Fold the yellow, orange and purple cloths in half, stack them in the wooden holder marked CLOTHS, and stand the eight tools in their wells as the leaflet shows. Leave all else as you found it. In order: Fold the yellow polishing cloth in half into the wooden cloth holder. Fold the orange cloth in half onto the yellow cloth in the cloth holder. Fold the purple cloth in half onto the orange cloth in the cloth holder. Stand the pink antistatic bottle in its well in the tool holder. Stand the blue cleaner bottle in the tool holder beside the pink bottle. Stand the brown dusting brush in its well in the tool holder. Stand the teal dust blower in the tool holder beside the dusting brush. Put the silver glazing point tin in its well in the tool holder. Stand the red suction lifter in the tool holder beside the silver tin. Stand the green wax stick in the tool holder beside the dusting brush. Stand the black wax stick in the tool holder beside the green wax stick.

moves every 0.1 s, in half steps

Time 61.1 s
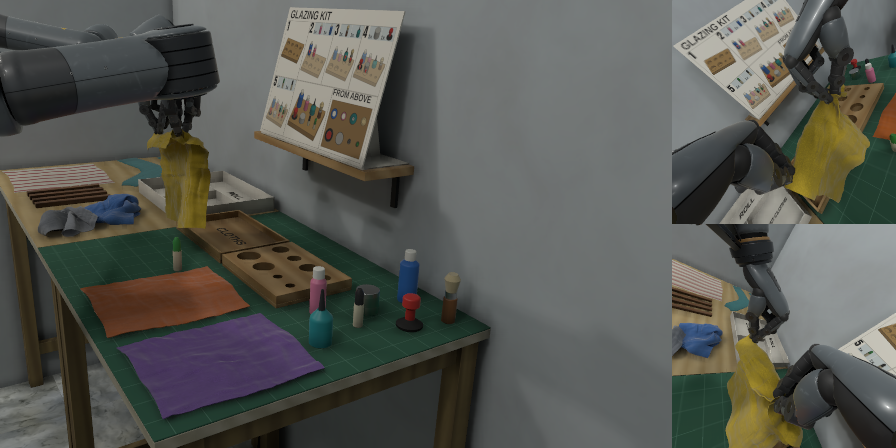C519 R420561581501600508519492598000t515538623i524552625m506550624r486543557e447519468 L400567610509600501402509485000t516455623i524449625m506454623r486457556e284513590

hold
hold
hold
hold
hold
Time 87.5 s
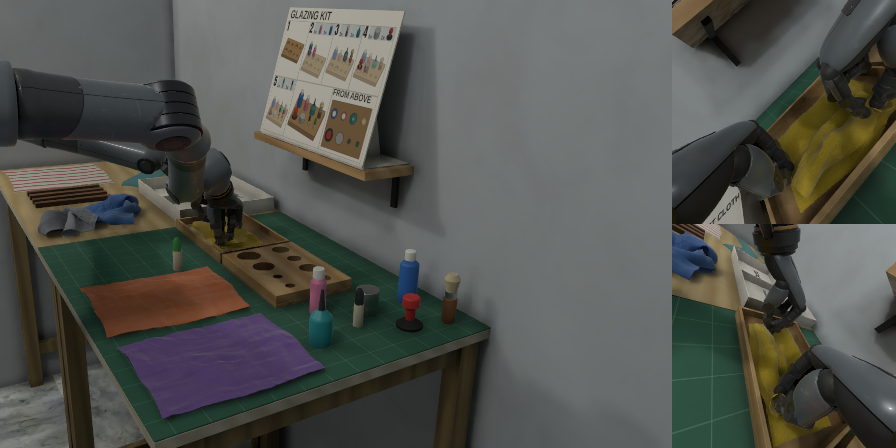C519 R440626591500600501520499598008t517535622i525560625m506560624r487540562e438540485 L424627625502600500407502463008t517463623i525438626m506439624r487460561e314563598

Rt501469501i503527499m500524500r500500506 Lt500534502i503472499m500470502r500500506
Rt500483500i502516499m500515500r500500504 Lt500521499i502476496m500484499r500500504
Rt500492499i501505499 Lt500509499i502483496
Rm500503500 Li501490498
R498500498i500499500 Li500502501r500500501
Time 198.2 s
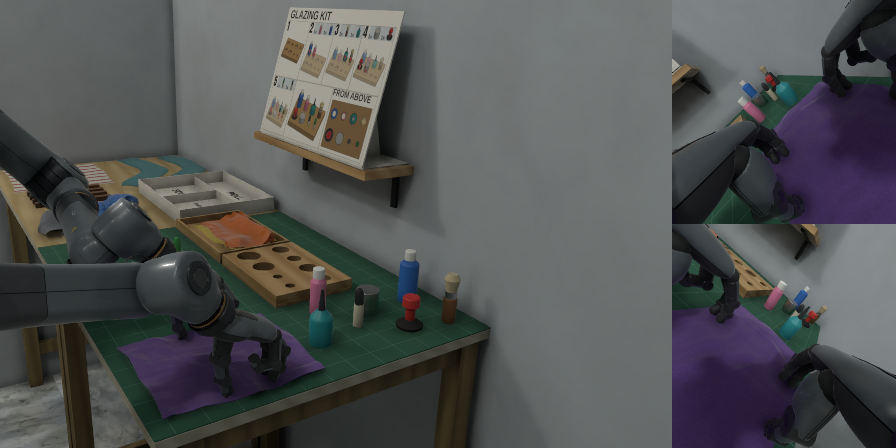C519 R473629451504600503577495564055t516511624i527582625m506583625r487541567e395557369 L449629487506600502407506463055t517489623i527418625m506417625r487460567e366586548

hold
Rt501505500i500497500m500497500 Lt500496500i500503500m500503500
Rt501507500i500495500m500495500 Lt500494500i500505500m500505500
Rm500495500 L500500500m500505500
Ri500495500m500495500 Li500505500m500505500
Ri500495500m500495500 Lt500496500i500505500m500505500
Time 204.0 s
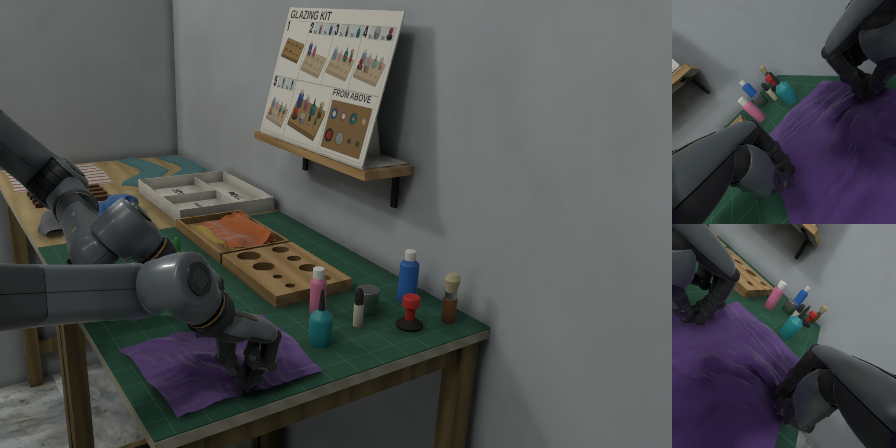C519 R473629451504600503577494564000t517538621i523546623m506537619r486543557e395557369 L449629487506600502407506463000t516459623i524448625m506449625r487459561e366586548

hold
R500492500 L500496500t501500500i500499500m500498500r500500501
R500486500 L500490500t500512501i501484502m500486501r500501503
Lt500525501i503473502m500472502r500501505
R500496500 L498496500t500528500i503473499m500472500r500501505
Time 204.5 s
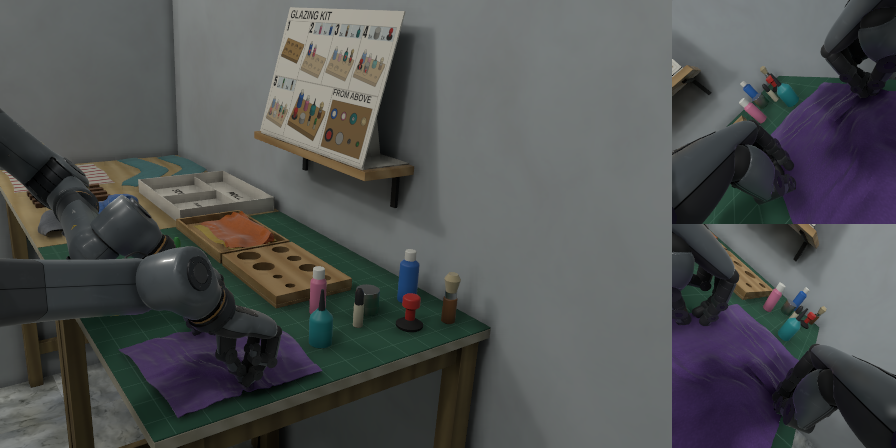C519 R473627451504600503577494564000t517538621i523546623m506537619r486543557e395556368 L449628487506600502407506463016t516469624i525435627m506437626r487460564e366586548

R500498500 L496500498500498502500i502482498m500481499
R500496502i499485491m500497495 L494502495498498504500
L492502495498498504500
R498498500t504526487i499487492m500498497r500501499 L492500495500498504500m500499500
R500496500t502518491i499490494m500500499r500501498 L493500493500498504500
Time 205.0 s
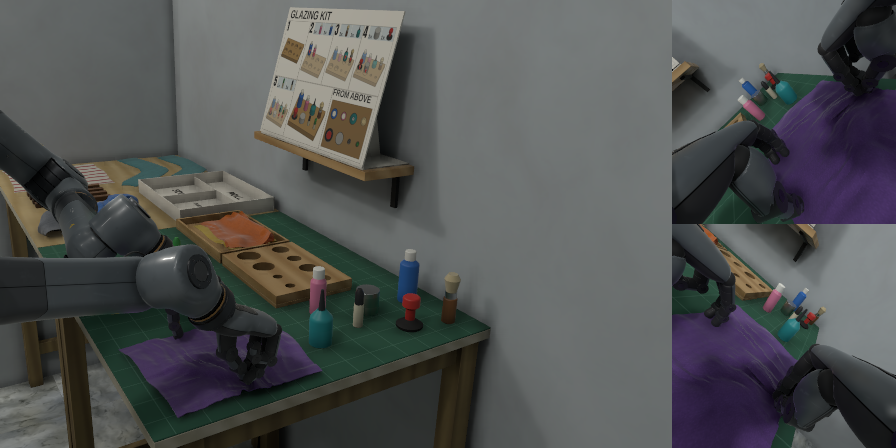C519 R473627451504600503577495564000t517541620i524549624m506540619r486543556e395556368 L447628486503600501408503461055t516489624i527418625m506418625r487460567e366587547

Rt501509495i499493496m500503501r500501498 L495500493
R500498500t500501499i500497499m500505503r500501498 L494500495498498504500
R500498500t499493501i500501501m500508505r500501498 L492502495
R500496500t499492502i500502501m500508505r500500501 L492502495498498504500
Rm500508504r500499503 L492500495
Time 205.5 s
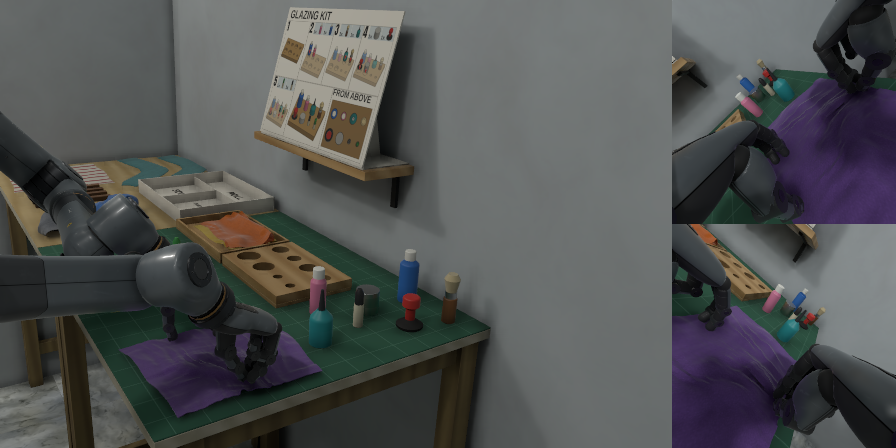C519 R473626451504600503577494564000t517536621i524551624m506547623r486543554e395555368 L445628484500600499408499460055t516489624i527418625m506418625r487460567e366587546

Rt500502499i500498499m500501500r500498505 L496500496500500502500
Rt502519493i499490496m500491495 L498500498500500502500
R500498500t500500501i500502501m500502501r500498510 L498500500
Rm500504502
Rt499496503
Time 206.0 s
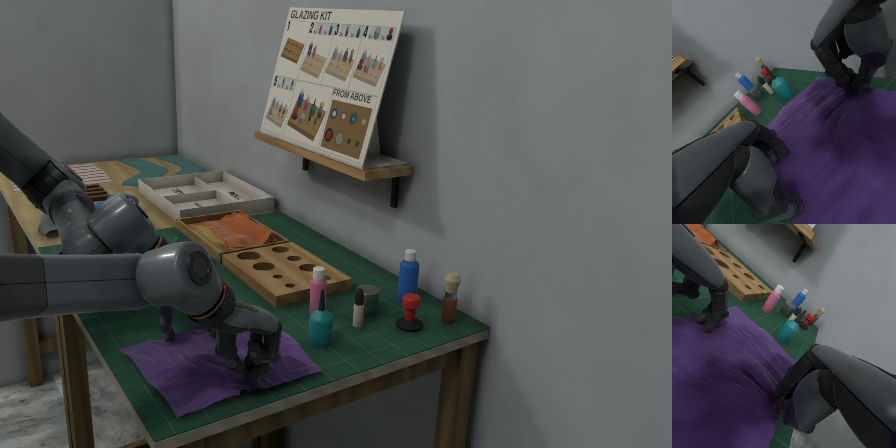C519 R473626451504600503577494564000t517536622i524551625m506550624r487540565e395555368 L445628483498600499408498460055t516489624i527417625m506418625r487460567e366588545

Rt500500501i500501500
Rt500502501
Rt500503500 L500502500
Rt500503500 L500504500
Rt500504500i500499500m500499500 L498506500
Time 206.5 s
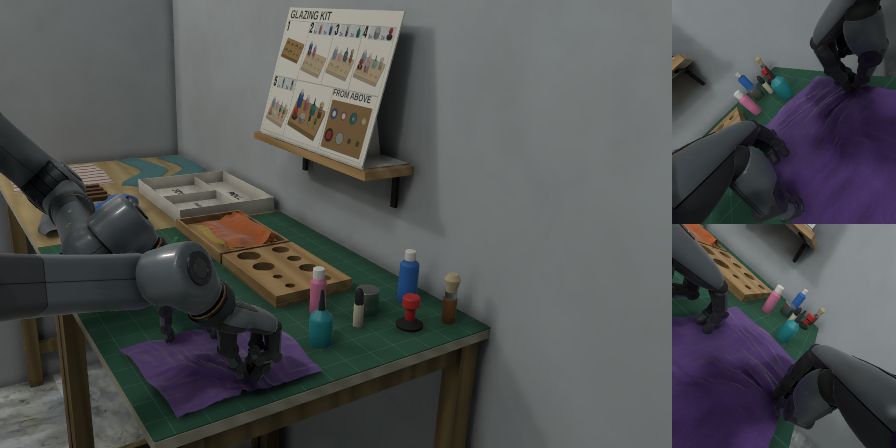C519 R473626451504600503577495564000t516538623i524552625m506552625r487540567e395555368 L445629484498600499408498460055t516489624i527417625m506418625r487460567e366588545

Rt500504501 L498506500
hold
Rt501507498i500495498m500496498r500500499
Rt502516493i499491496m500493496r500500497
Rt502517493i499491496m500492496
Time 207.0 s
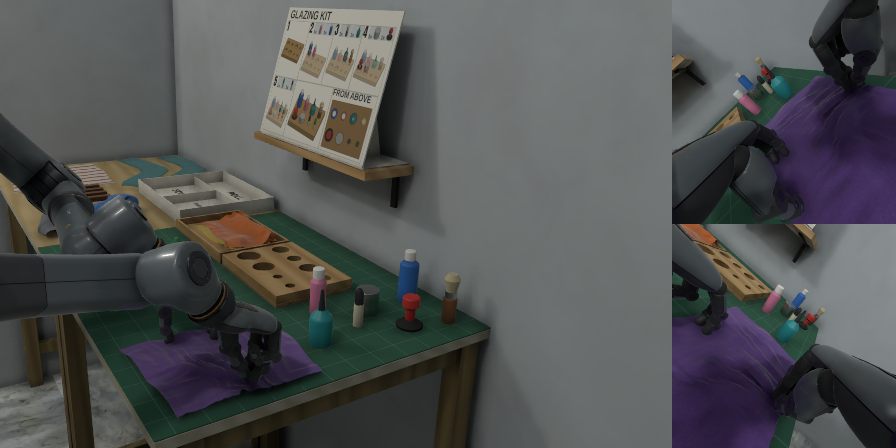C519 R473626451504600503577494564000t516542623i524551624m506549624r487540565e395555368 L444629483499600499408499460055t516489624i527417625m506417625r487460567e366588545

Rt503518492i499490496m500492496r500500497
Rt502510497i500494498m500496498r500500497
Rt501501499i500499499m500501500r500500497 L500500500500500500500
Ri500499499r500500497
Rt500501499r500500497
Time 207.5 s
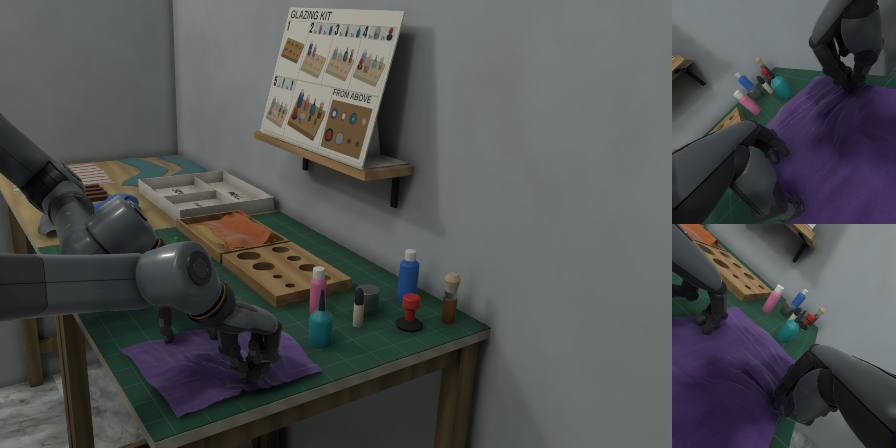C519 R473626451504600503577494564000t517541623i524552624m506550624r487541561e395555368 L444629483499600499408499460055t516489624i527417625m506417625r487460567e366588545

Rr500501498
Ri500498500r500501500
Lt500498500i500501500m500501500
Rm500499500 Lt500494500i500505500m500505500
Rr500500501 L500502500
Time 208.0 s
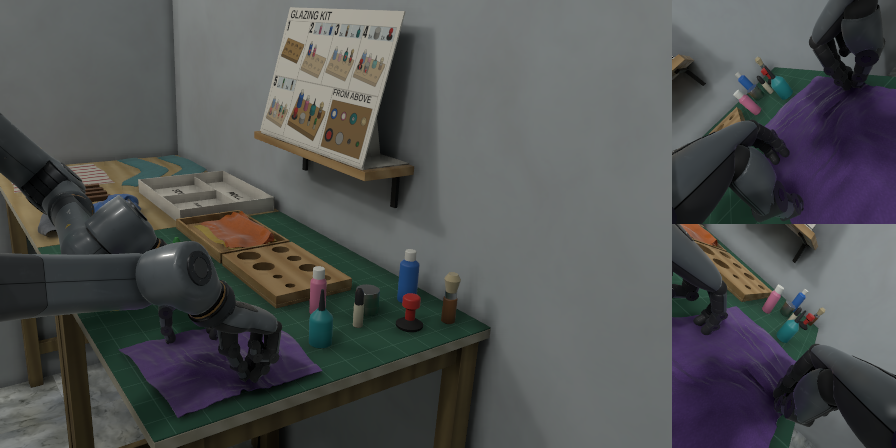C519 R473626451504600503577495564000t516540623i524552625m506550624r487542560e395555368 L445629483499600499408499460050t516486624i527420625m506419625r487460567e366588545

Li500505500m500505500
Rt501503499 L498502500500500502500t500496500i500505500m500505500
Lt500496500m500505500
Li499506500m500505500
Lt500496500m500505500
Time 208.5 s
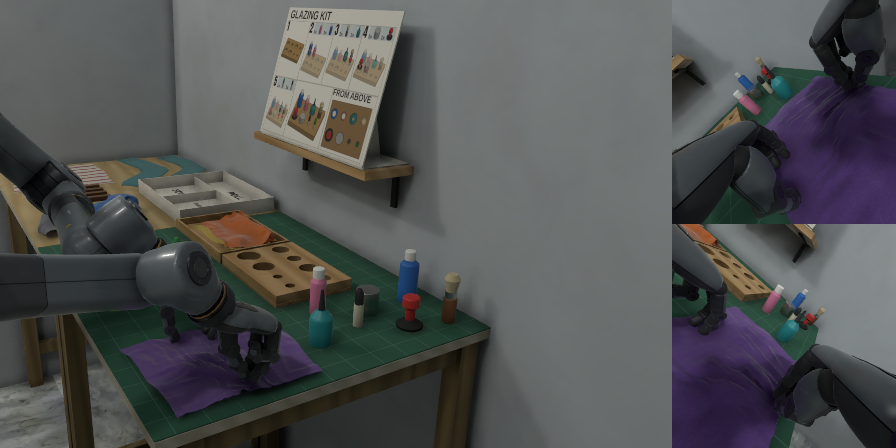C519 R473626451504600503577495564000t517540623i524552625m506550624r487541561e395555368 L445629484499600499409498460040t517481624i526422625m506426625r487460567e366588545

Ri500498499 Lt500496500i499506500m500505500
Lt500496500i499507500m500505500
Lt500496500i499507499m500505500
Lt500496500i500502499m500505500
Lt500496500m500505500
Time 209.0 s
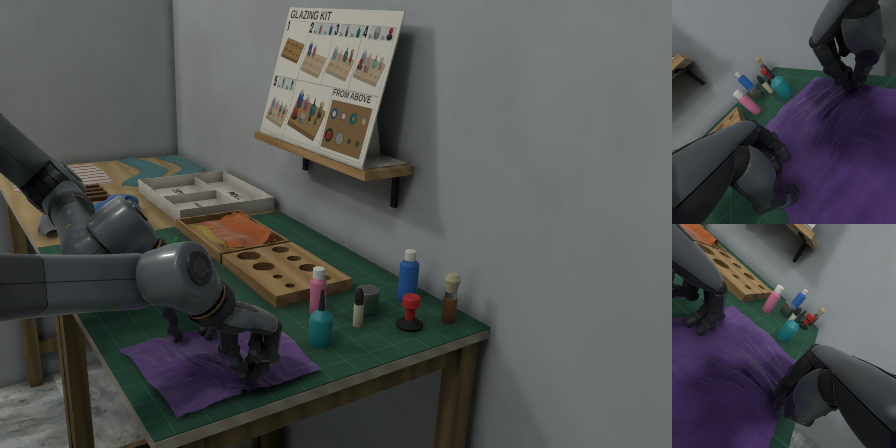C519 R473626451504600503577494564000t517540623i524552625m506550624r487541561e395555368 L445629483499600499409498460029t517475624i526426625m506434625r487460567e366588545

Lt500496500m500505500
Rt501504500 Lt500496500m500506500
Lt500496500m500506500
Ri500497499 Lt500495500m500506500
Ri500497499 Lt500495500m500506499
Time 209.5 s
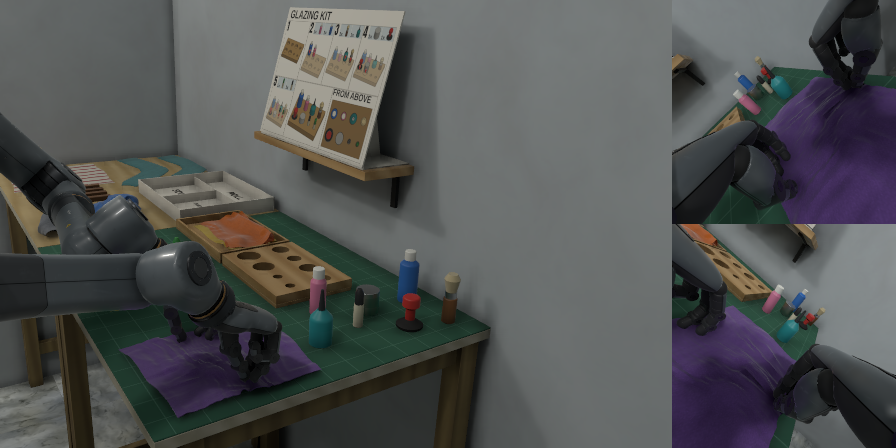C519 R473626451504600503577495564000t517541624i524552625m506550624r487541561e395555368 L445629484498600499408498460020t517469624i526425624m506440625r487460567e366588545

Rt500502499i500498500 Lt500495500m500507499
Rr500500501 Lt500495500m500506499
Ri500498499 Lt500495500m500505500
Rt501503499i500497499 Lt500495500m500505500
Ri500497499 Lt500495500m500505500
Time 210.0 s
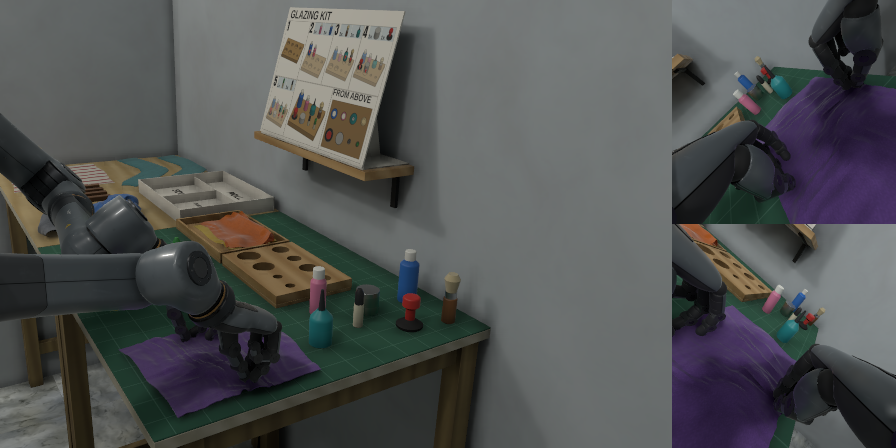C519 R473626451504600503577494564000t517541623i524552625m506550624r487541562e395555368 L444629483498600499408498460008t517462624i526425624m506449625r487460567e366588545

Lt500495500m500505500
Lt500495500
Lt500494499
Li500502500m500503499
Rt500503499i500498499 Lt502484493i499508499m500509495r500500498
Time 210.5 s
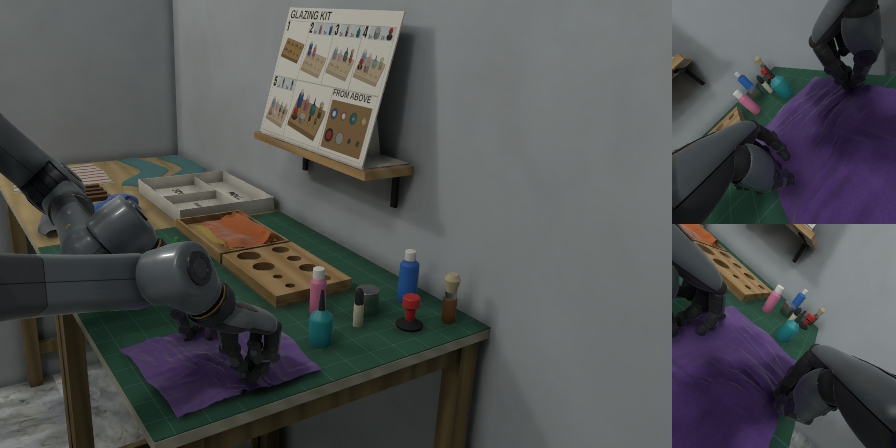C519 R473626451504600503577494564000t517541623i524552625m506550624r487541562e395555368 L444629483498600499408498460003t517457624i526426625m506451625r487460567e366588545

R500494500 L500498500t501492497i500505500m500502498r500500499
R500486500 L500492500t499515501i501494501m500481502
R500488500 L500490500t498540503i502482501m500463502r500500501
R500492502 L498494500t499539502i502481500m500461501
R500494502 Lt500530499m500476498
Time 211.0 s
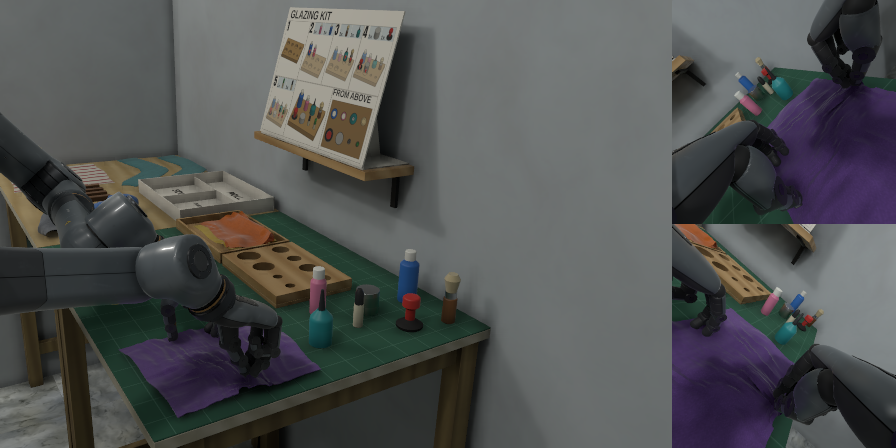C519 R473623451504600503577494564000t516541623i524552625m506550624r487541562e395553368 L444628483498600499408498460056t517487625i527413625m506416627r487460566e366588545

R500494500 L496500500500498500500m500489497
R498494500 L494502499
R498494500 L494502497
R500494500 L494500497500498500500
R500494500t501503499i500497499
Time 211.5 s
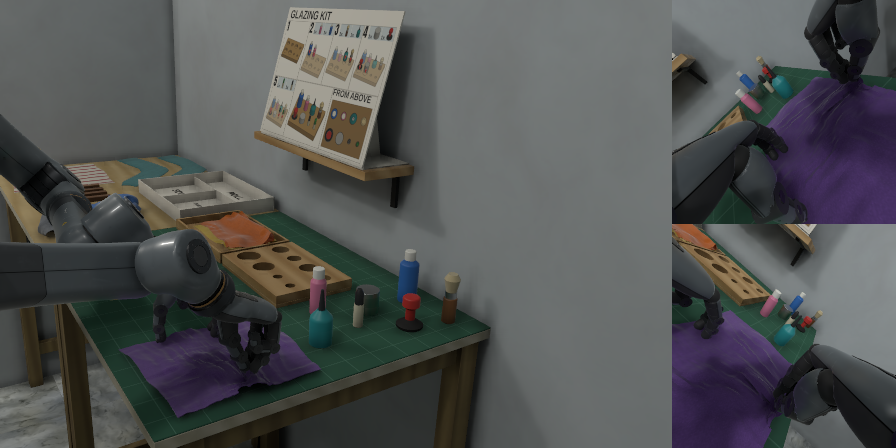C519 R473622451504600503577494564000t516541623i524552625m506550624r487541562e395552368 L443628483498600499409498458070t517497624i528410625m506410624r487460566e365588545

R500494502 L496500498500498500500
R500494502 L494500499
R500492502i500498499 L494500499500498498500
R498494500t500503499 L494502499
R498494500
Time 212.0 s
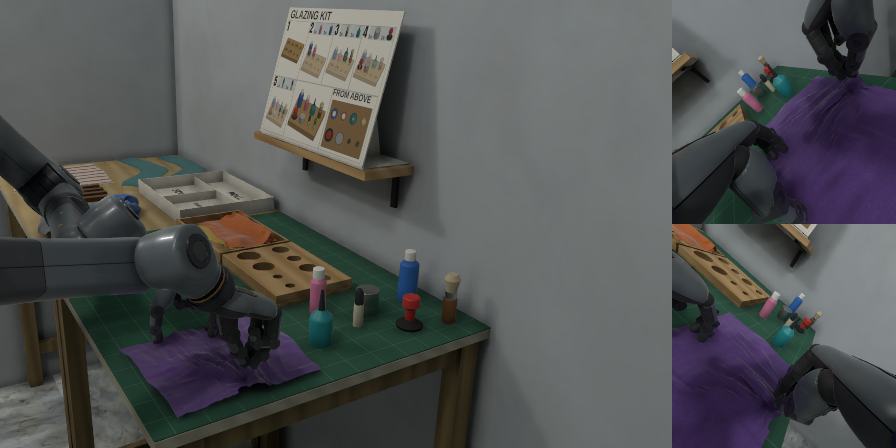C519 R473620451504600503577495564000t517541623i524552625m506550624r487541562e395552367 L442628483499600499410499457070t517497624i528410625m506410624r487460566e365589545

L498500498
hold
L498500500
hold
Rt501503499i500497499
hold
R500500502t501500500i500501500m500503500
R502502502498500502500t500490501i501511501m500513501r500499502
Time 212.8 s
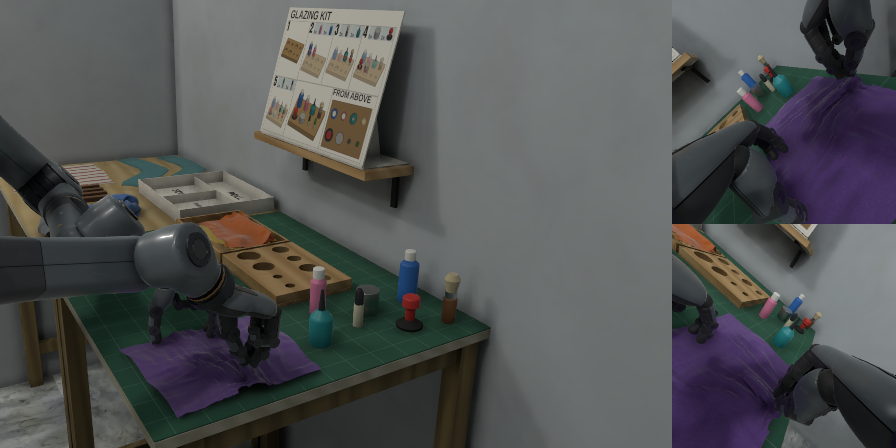C519 R473620452504600503577495564000t517540623i524553625m506551624r487541562e395551367 L441628482499600499410499457070t517497624i528410625m506410624r487460566e364589544

R502506502t500481501i502517501m500522501r500499504
R502506502498500504500t500480500i502518500m500519500r500499505
R502506500i501514500m500513500
R502506500498500504500i501507499
R500508500t500498500
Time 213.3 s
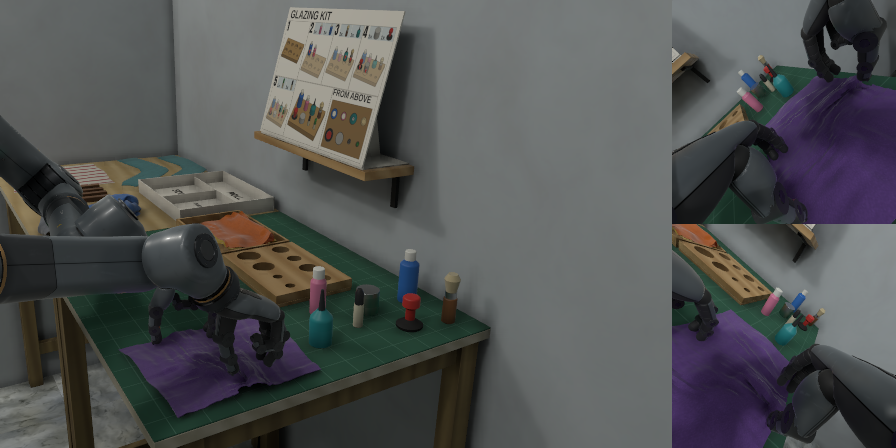C519 R473622452501600501577499564037t517520623i526573625m506574625r487540567e398551368 L441628482499600499410499457070t517497624i528410625m506410624r487460566e364589544

R500508502
R500510502 L500502500
R500514502
R500516502 L500502500
R498516500 L500502500
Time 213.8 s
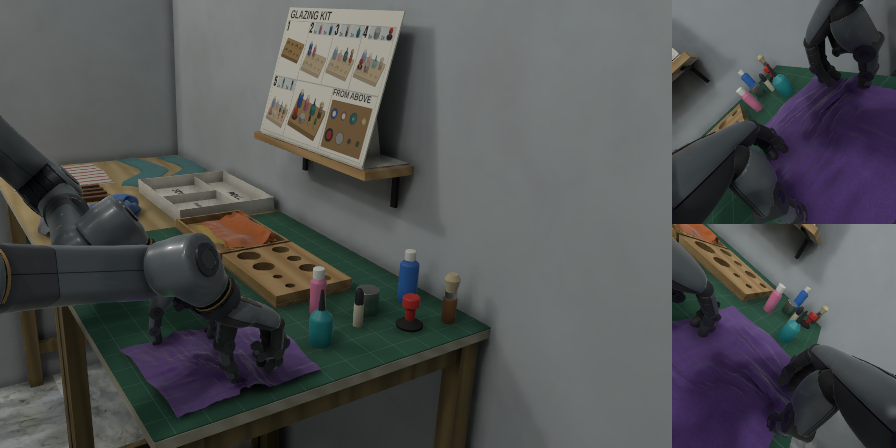C519 R473625452501600501577499564038t517519624i526574624m506574625r487540567e399553369 L442629482499600499410499457070t517497624i528410625m506410624r487460566e364589544

R500516500
R500516502 L498502500
R500512502
R498510502500500502500 L500502500
R498506500
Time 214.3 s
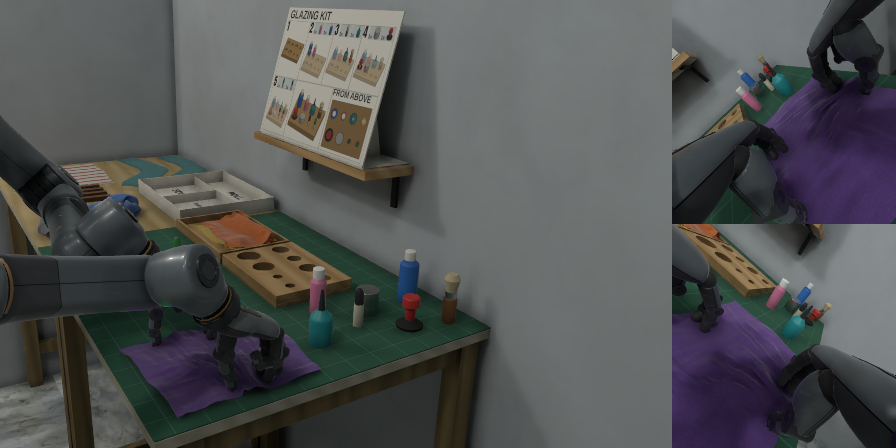C519 R473629452500600501577499564038t517520624i526574624m506574625r487540567e399555369 L441629482499600499410499457070t517497624i528410625m506410624r487460566e364589544

Lm500500501
hold
hold
Rt500505500i500497500m500496500 Lt500495500i500504500m500504500
Rt500506500i500496500m500494500 Li499505500m500505500
R502502500t500506500i500496500 Lt500495500i499505500
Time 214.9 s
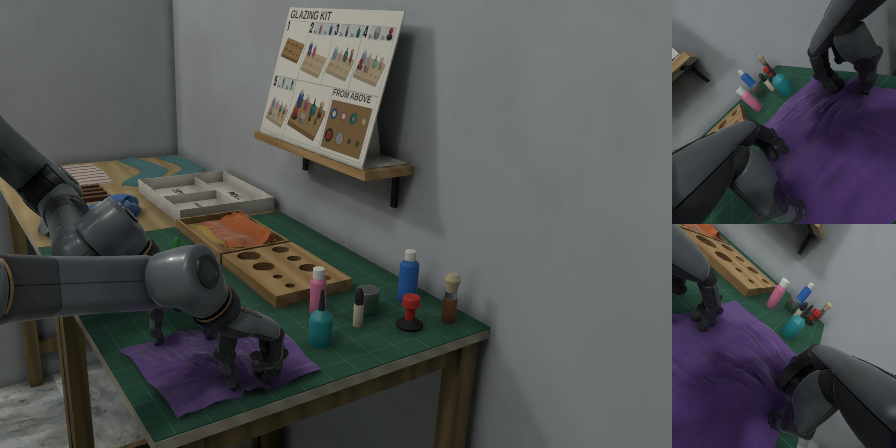C519 R473629452500600501577499564030t517524624i526571624m506570625r487540567e399555370 L442629482499600499410499457064t517493624i527414625m506412625r487460566e364589544

Rt500505500i500496500m500494500 Lt500495500i500505500m500505500
Rt500504500i500496500m500494500 Lt500495500i500505500m500505500
Rt500504500i500496500m500494500 Lt500495500i500505500m500505500
Rt500504500i500496500m500494499 Lt500496500i500505500m500505500
Rt500504500i500496500m500494499 Lt500496500i500505500m500505500
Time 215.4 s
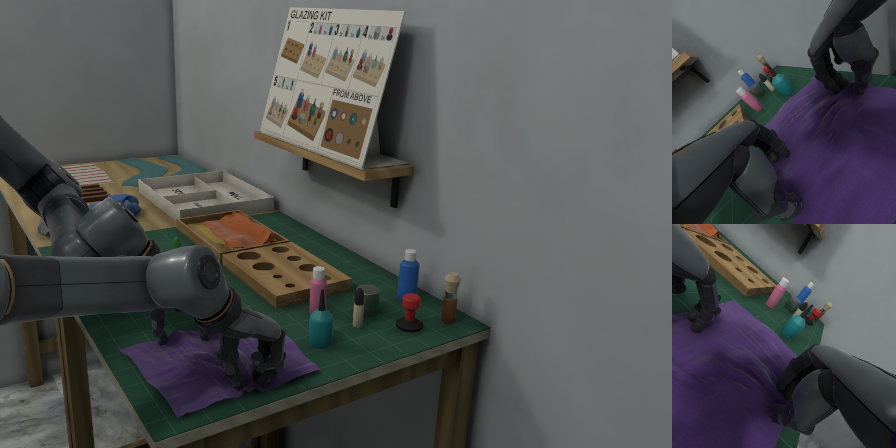C519 R473629452500600501577499564017t517530624i525565624m506562625r487540567e399556370 L442629482499600499410499457052t517487624i526421625m506415625r487460566e364589544

Rt500504500i500496500m500494500 Lt500496500i500505500m500505500
Rt500505500i500496500 Lt500496500i500505500m500505500
Rt500505500i500496500m500495500 Lt500497500i500505500m500505500
Rt500505500i500495500m500495500 Lt500497500i500505500m500505500
Rt500505500i500495500m500495500 Lt500497500i500505500m500505500
